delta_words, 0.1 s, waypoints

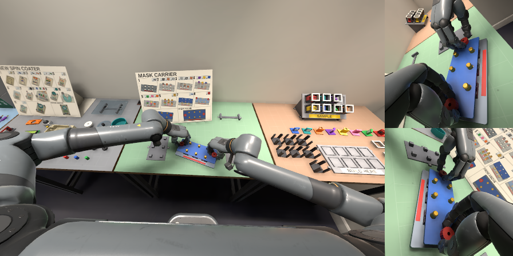R 108 574 289, 0 100 -1, -67 1 74, 21, tips 16 28 123, 25 65 125, 6 66 125, -13 40 66. L -58 574 355, 0 100 0, -96 0 -27, 18, tips 17 -31 123, 25 -66 124, 6 -65 124, -13 -40 60. Base. Camera 619, 0 78 62, 100 0 0

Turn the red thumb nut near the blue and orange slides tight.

R right 0 cw 21 close 2t500501500i500499500m500498499r500500500 L left 1 away 2 tipnear 1 cw 21 close 15t500492498i500505499m500503499r500499497 B500500500
